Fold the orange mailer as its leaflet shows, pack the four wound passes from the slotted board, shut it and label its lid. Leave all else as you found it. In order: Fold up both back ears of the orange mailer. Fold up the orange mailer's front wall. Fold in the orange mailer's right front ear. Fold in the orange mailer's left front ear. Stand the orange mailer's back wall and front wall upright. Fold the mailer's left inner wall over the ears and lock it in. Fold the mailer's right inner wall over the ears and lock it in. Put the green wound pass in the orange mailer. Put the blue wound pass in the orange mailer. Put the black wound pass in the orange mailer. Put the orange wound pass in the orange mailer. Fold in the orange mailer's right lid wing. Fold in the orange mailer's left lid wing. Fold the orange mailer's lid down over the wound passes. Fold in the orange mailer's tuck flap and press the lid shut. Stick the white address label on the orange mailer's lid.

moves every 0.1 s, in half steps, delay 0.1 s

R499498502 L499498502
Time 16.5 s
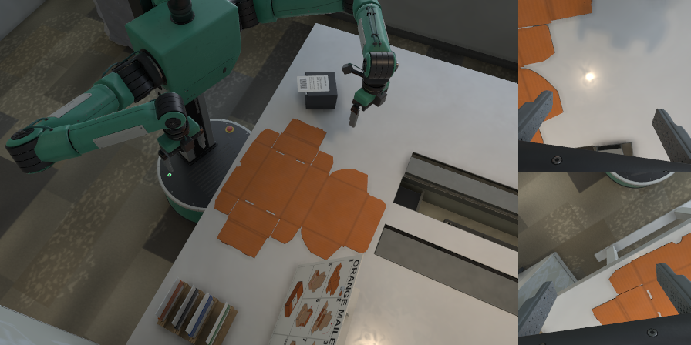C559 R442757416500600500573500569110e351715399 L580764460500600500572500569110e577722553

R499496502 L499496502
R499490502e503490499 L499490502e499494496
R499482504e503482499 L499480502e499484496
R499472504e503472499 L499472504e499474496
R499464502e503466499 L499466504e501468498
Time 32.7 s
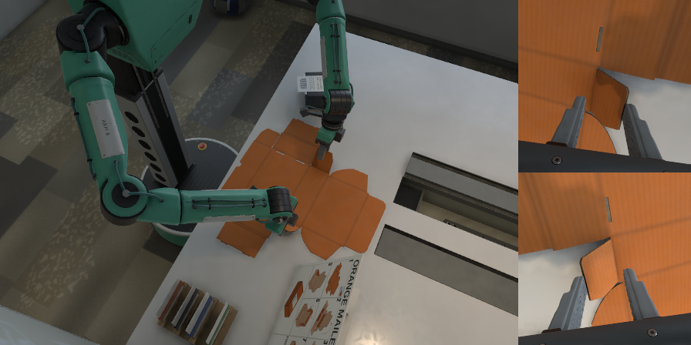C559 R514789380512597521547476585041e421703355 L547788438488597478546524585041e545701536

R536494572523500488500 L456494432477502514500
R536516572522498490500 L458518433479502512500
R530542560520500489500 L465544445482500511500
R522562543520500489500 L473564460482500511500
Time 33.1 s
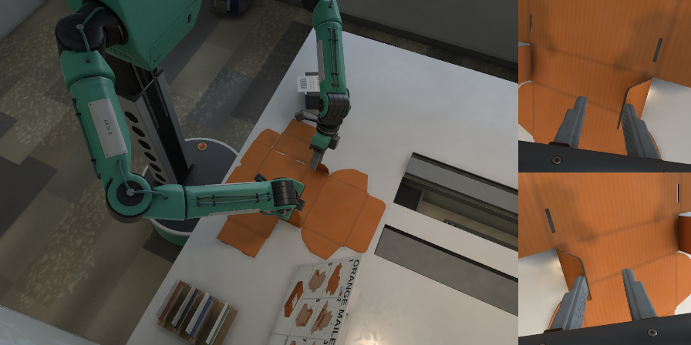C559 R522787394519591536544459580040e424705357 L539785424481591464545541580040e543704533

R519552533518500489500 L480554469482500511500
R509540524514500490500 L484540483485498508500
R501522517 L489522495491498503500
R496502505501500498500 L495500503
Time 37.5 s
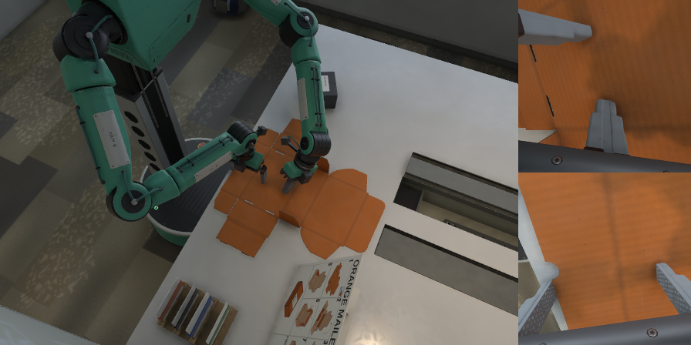C559 R484803429503600498588496452110e413734370 L516802411460588473574548547000e527720511

R520472489498502493500
R522468490495502490500
R524462489494500486500
R525458487491500481500e486502498
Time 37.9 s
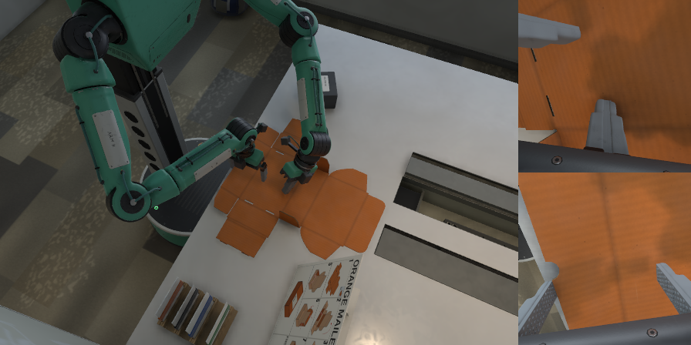C559 R485799428504600497587495452110e414732369 L516802411460588473574548547000e527720511

R530456484489502476500e477514506
R533456483487502475500e478520510
R530464484490502478500e486514506
R523482488e491506501
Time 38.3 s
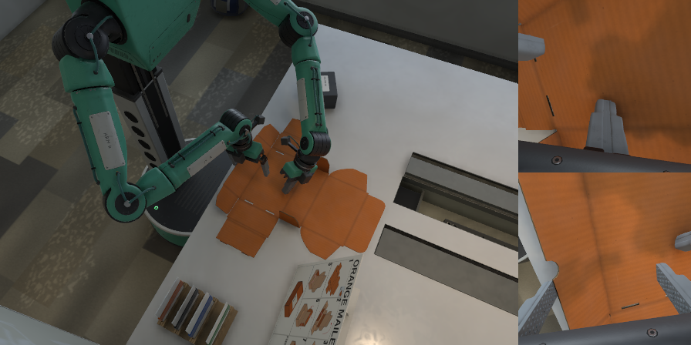C559 R488789426517598490586481453110e410734369 L516802411460588473574548547000e527720511

hold
hold
R510502495497500491460
R504498499491500482460e477516507 L494536506
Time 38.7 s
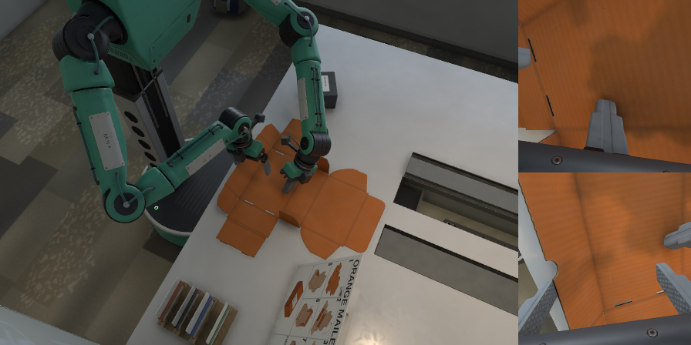C559 R489788426518598490586479453107e409735370 L516802411460588473574548547000e527720511

R505496497484502472460e461530517
R525502487484502470475e462536522 L494534506
R548504475486500472500e474532523 L494532505
R561516467489500476500e480536531 L496530505
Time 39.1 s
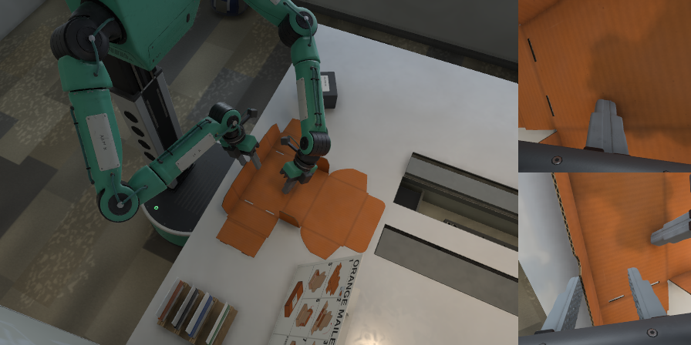C559 R489784426532593482581463455050e404739372 L516802411461588473574548547000e527720511

R563534465489500480500e477544539 L496528505
R553548472491500482500e476546543 L499526504
R538552478492500485500e475540540
R524522484493500487500e484520524 L499524504
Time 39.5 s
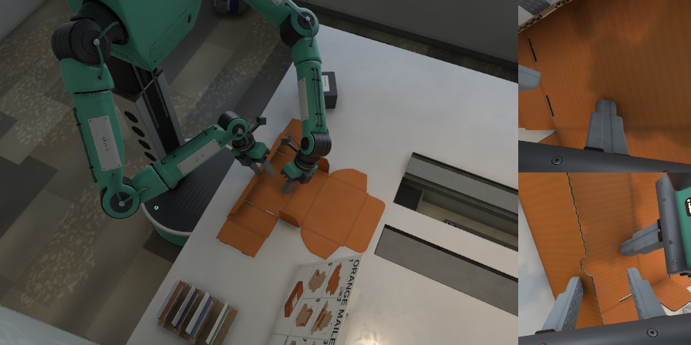C559 R500790420543587476576451458050e401747379 L516802411460588474573548548000e527720511

hold
hold
R501502498500500500500
R483488507504500508500e496506507
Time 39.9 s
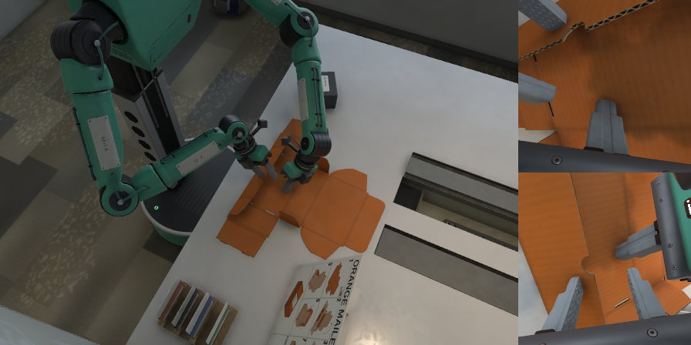C559 R502791419546585475575448459050e399750382 L516802411460588474574548548000e527720511

R463472518509500518500
R449466524514500523500
R442468519513500525500
R441466507513498525500
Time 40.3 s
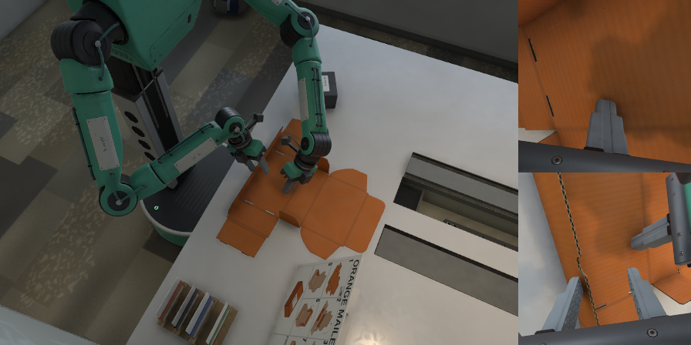C559 R493786423534592481580461455050e398750383 L516802411460588474574548548000e527720511

R449462495513498525500
R469474490510500516500
R490490497
hold
